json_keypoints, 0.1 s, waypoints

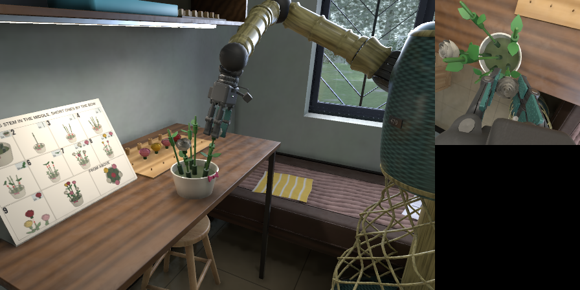R 731 -101 192, 23 12 -97, -55 -80 -23, 37. Camera 839 855 493, -11 -93 -34, -99 11 2
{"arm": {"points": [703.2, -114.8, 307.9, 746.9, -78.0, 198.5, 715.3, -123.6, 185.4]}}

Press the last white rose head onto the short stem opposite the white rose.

{"arm": {"points": [706.5, -112.9, 300.1, 746.3, -79.9, 189.3, 720.3, -118.2, 178.7]}}
